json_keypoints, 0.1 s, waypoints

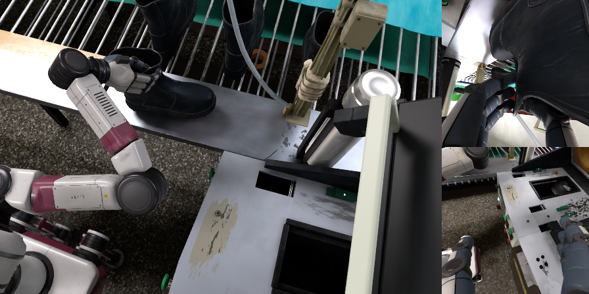R 485 -80 357, 30 69 -66, 95 -23 19, 126, tips 0 -75 145, 23 74 147, 0 74 147, -23 74 147. L 327 662 239, 48 59 -65, -75 66 5, 1, tips 0 10 144, 23 -7 146, 0 -8 146, -23 -7 146. Camera 671 213 1051, -10 36 -93, 94 34 3
{"right": {"points": [449.5, -163.3, 435.7, 415.7, -63.6, 342.6, 555.1, -97.0, 370.8], "thumb": [0.0, -75.3, 145.1], "index": [23.0, 73.6, 146.7], "middle": [0.0, 73.6, 146.7], "ring": [-23.0, 73.6, 146.7]}, "left": {"points": [269.5, 590.8, 317.4, 318.8, 668.4, 239.6, 334.3, 654.8, 238.6], "thumb": [0.0, 10.1, 144.0], "index": [23.0, -7.1, 145.8], "middle": [0.0, -8.2, 146.3], "ring": [-23.0, -6.6, 146.1]}}

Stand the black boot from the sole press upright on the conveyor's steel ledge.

{"right": {"points": [450.2, -164.1, 435.5, 416.4, -64.2, 342.7, 555.8, -98.0, 370.5]}, "left": {"points": [270.2, 591.2, 308.4, 319.0, 668.5, 230.1, 334.0, 655.3, 229.0], "thumb": [0.0, -18.7, 125.2], "index": [23.0, 7.9, 138.9], "middle": [0.0, 9.2, 137.9], "ring": [-23.0, 8.6, 138.0]}}
